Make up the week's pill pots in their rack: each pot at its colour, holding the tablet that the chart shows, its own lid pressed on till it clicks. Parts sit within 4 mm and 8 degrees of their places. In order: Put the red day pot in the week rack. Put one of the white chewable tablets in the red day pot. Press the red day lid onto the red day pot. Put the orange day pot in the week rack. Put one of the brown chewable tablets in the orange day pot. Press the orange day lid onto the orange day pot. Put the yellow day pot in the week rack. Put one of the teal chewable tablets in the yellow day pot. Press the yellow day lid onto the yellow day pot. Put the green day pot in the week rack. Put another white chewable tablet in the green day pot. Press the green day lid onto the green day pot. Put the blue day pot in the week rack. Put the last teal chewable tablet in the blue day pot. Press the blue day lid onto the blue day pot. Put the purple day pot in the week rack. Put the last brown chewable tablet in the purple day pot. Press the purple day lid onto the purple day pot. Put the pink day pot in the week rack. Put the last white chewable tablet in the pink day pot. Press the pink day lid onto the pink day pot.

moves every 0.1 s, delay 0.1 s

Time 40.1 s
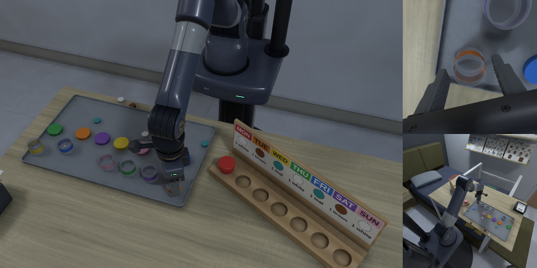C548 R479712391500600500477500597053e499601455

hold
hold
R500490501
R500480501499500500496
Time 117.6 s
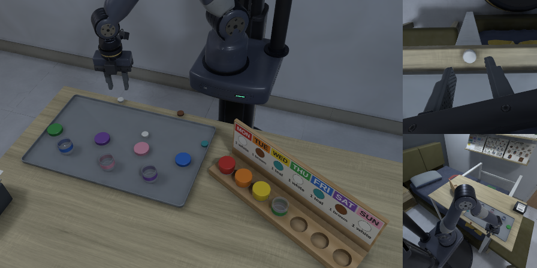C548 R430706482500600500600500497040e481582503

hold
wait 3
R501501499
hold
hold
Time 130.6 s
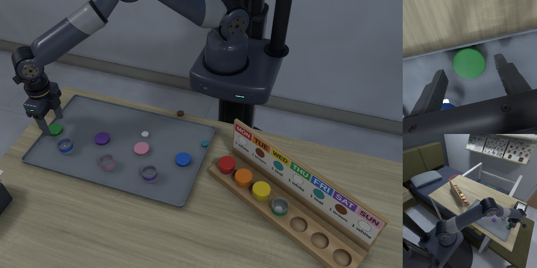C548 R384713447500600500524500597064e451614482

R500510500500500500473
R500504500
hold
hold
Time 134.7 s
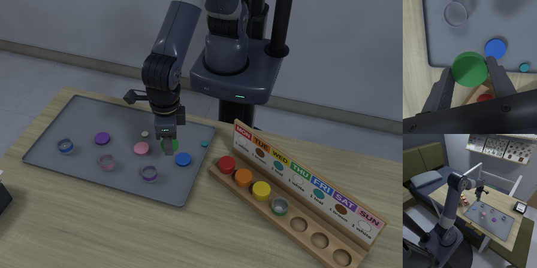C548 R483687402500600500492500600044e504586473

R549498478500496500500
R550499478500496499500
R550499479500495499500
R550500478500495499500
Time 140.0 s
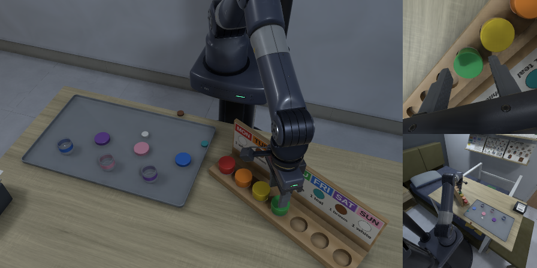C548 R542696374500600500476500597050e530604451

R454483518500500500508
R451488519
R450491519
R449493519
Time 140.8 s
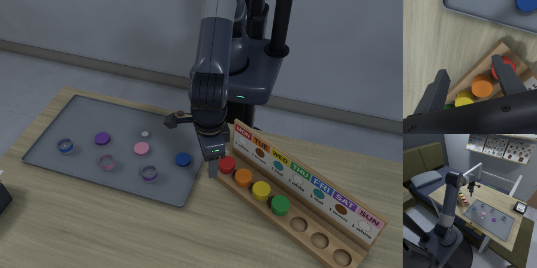C548 R500688390501600500476500597058e512591465

R449500520
R450500520
R450500519
R449501519
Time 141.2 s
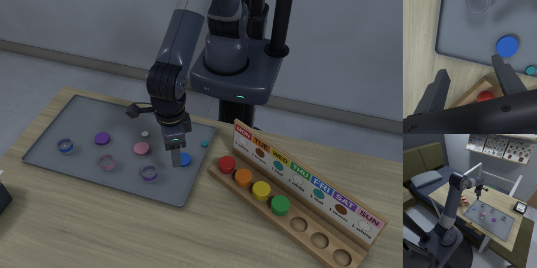C548 R478688398500600500476500597058e503589469

R450501519
R449501519
R450501519
R449502519
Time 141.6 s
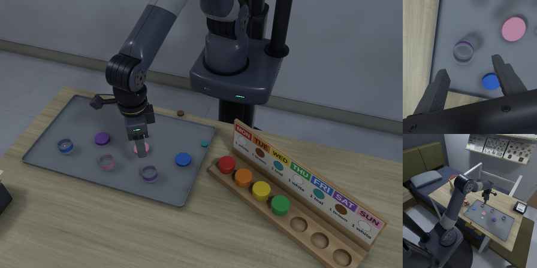C548 R456689406501600500476500597058e494590472

R450503519
R451503518
R450504519
R450506519
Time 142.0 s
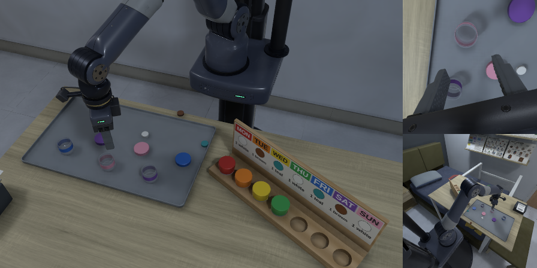C548 R431690415501600500476500597058e480594474

R450508519
R450510518500500501500
R452513518
R456519517
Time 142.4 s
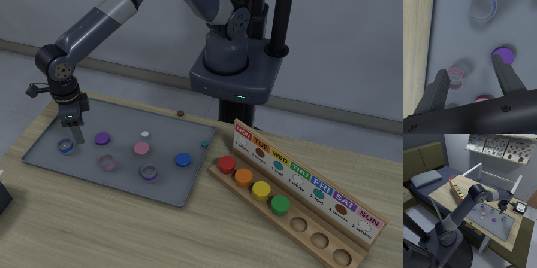C548 R412694422500600500476500597058e471599474

R463523514
R476522509
R489518505
R497511502
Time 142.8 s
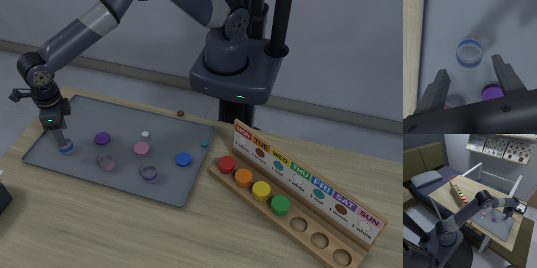C548 R399704427501600500476500597058e461609474

hold
hold
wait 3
R502499500
hold
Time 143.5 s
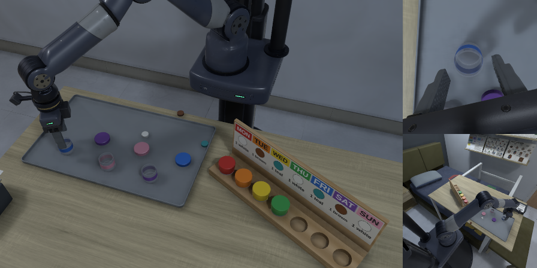C548 R398706427500600500476500597058e459610474

hold
hold
R500507500
R500514500
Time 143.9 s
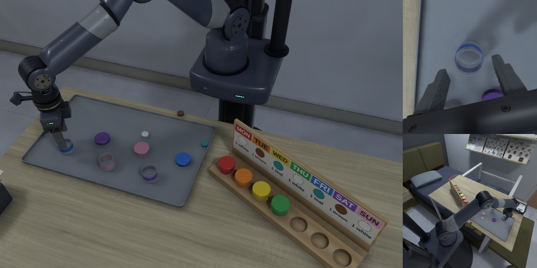C548 R398707427500600500476500597058e459611473

R500516500
R500512500500500500477
R500508500
hold
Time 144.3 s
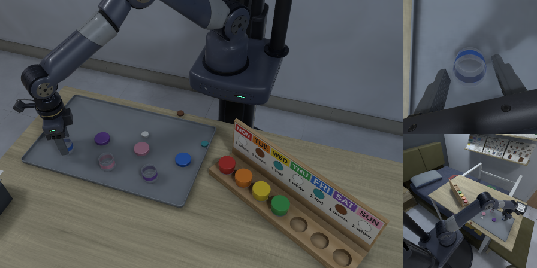C548 R398713427500600500476500597049e458614472

hold
R501499501
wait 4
R500489501
R500480501
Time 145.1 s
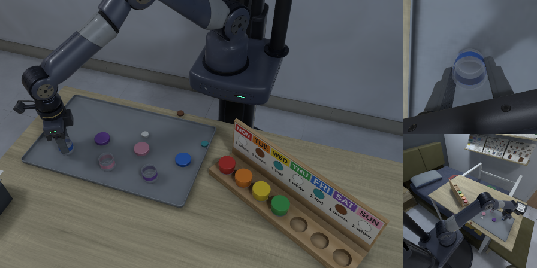C548 R398713427500600500476500597040e458613472

R501475501
R501478501
R500486500
hold
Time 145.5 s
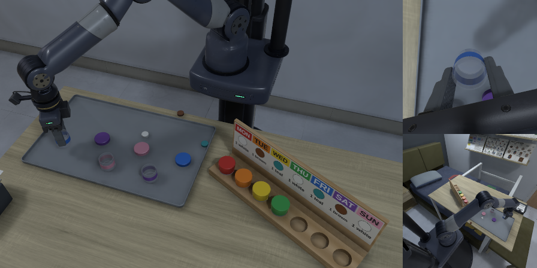C548 R398704427500600500476500597040e460610474

hold
R501499501
R502497500
R509487497
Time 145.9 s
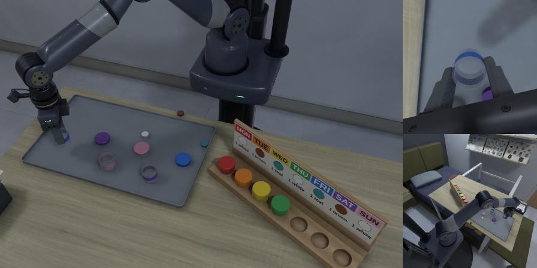C548 R398702427500600500476500597040e460609474

R519476494
R533473488
R545478484
R551484481
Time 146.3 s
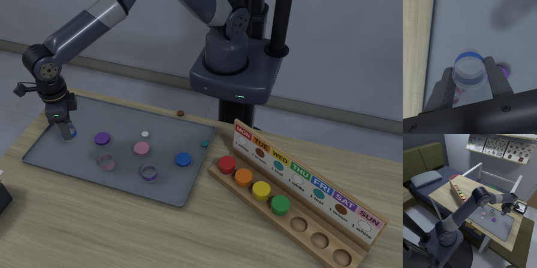C548 R408694423500600500476500597040e466603474

R552488480
R553490480
R553492480
R553493480
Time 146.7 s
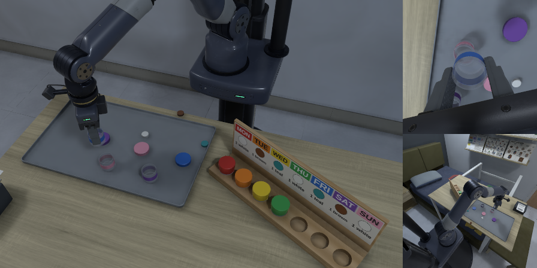C548 R434689412500600500476500597040e482594473

R552495480
R553496480
R554496480
R553497480
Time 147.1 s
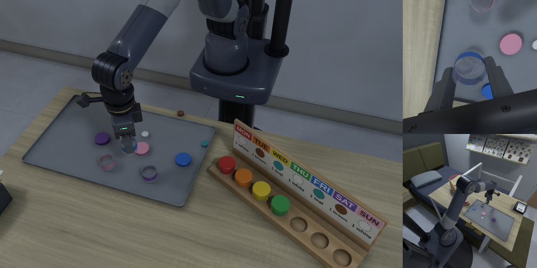C548 R457687403499600500476500597040e493591470

R553497480
R552498480
R552499480
R552499480
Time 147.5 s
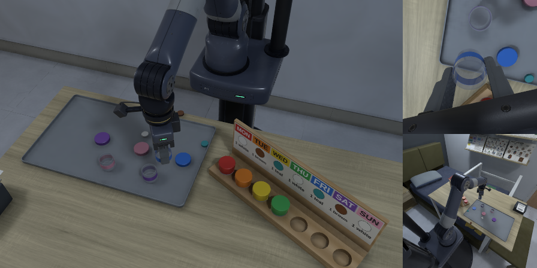C548 R477686395499600500476500597040e500590468

R552499480
R553499480
R553500480
R552500480
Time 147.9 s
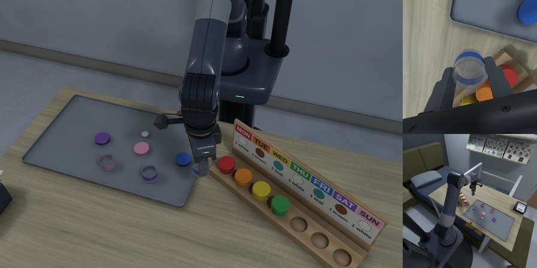C548 R500686386499600500476500597040e510592463

R553499479
R552499480
R551500480
R552500480
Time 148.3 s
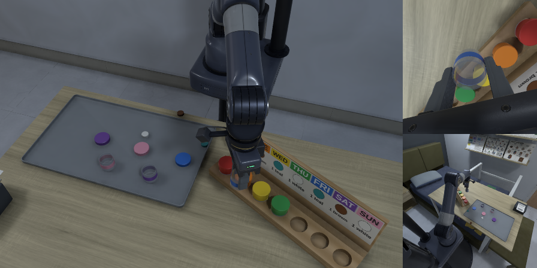C548 R526686375499600500477500597040e522599455

R552502480
R551506480
R549512481500500499500
R541523484
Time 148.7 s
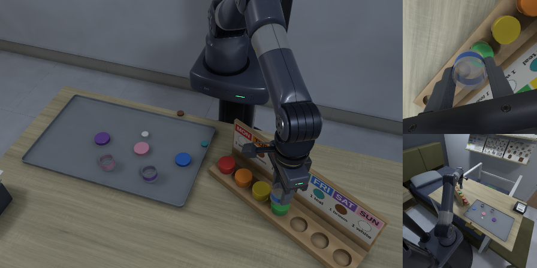C548 R549690366499600500477499597040e533610447

R531532488
R518533494
R506525499
R500513501
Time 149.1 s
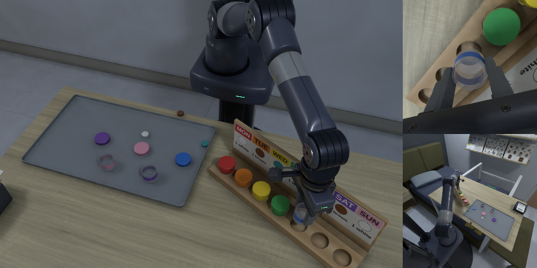C548 R558702362499600500477500597040e538619442

R499504501
hold
hold
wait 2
R498499502
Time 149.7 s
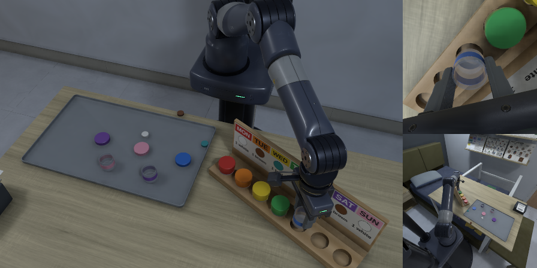C548 R558704362500600500477500597040e538620441

hold
hold
R499498501
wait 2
R499502501
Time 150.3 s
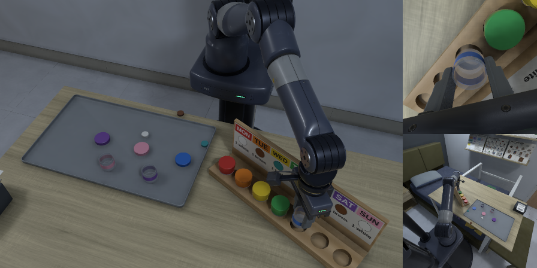C548 R557704362500600500477500597040e538620441

R499505501
R499509501
R499511501
R500511501
